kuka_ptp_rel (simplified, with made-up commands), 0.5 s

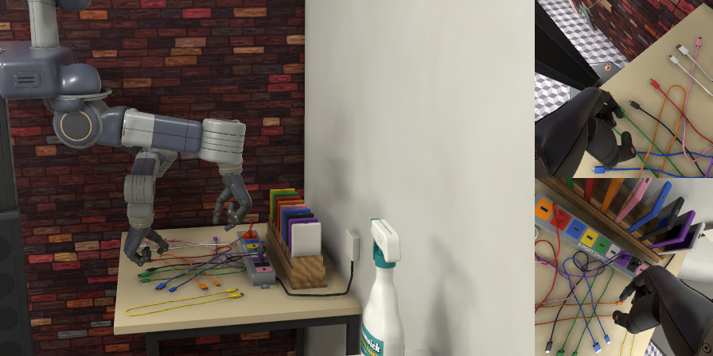R joints 21 82 -99 87 77 -87 85, 432 -60 143, -54 9 -84, 78 -31 -54, 9, tips 15 30 125, 15 64 126, 7 43 74, -10 40 66, -22 39 60. L joints -10 51 -98 93 53 -105 -90, 264 -11 52, 62 9 -78, 73 -43 53, 13, tips 17 -27 106, 17 -67 108, 7 -43 74, -10 -40 67, -21 -39 60. Torso joints 644. Base. Camera -71 -1752 739, 34 91 -26, 94 -35 -1

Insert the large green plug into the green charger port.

R: GRIP(9.5)
L: PTP_REL {A1 -8.69, A2 12.02, A3 -10.06, A4 -4.57, A5 21.05, A6 4.08, A7 -24.18}
L: GRIP(13.0)
